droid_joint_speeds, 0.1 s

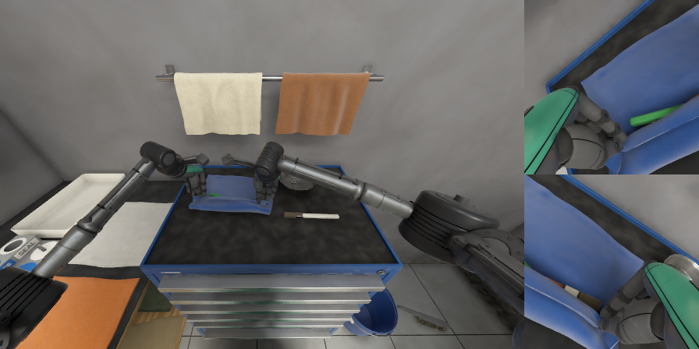R joints 69 22 -74 92 43 -83 73, 519 9 156, -13 10 -99, 99 -8 -13, 0, tips 14 39 126, 19 50 125, 4 50 125, -12 47 122, -28 49 110. L joints 39 37 -29 96 43 -82 24, 546 215 149, -14 -8 -99, -99 10 13, 0, tips 16 -44 124, 24 -50 125, 4 -52 125, -12 -46 122, -27 -49 109. Torso joints 359. Base. Head 0 36. Camera 100 0 578, 79 0 -61, 0 -100 0

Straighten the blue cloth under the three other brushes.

[0.00, 0.00, 0.00, 0.00, 0.00, 0.00, 0.00, 1.00, 0.000, 0.000, 0.000, 0.000, 0.000, 0.000, 0.000, 0.000, 0.000, 0.000, 0.000, 0.000, 0.000, 0.000, 0.000, -0.04, 0.01, 0.00, 0.01, -0.01, 0.03, 0.00, 0.99, 0.000, 0.000, 0.000, 0.000, 0.000, 0.000, 0.000, 0.000, 0.000, 0.000, 0.000, 0.000, 0.000, 0.000, 0.000, 0.000, 0.000, 0.000, 0.00, 0.00, 0.00]
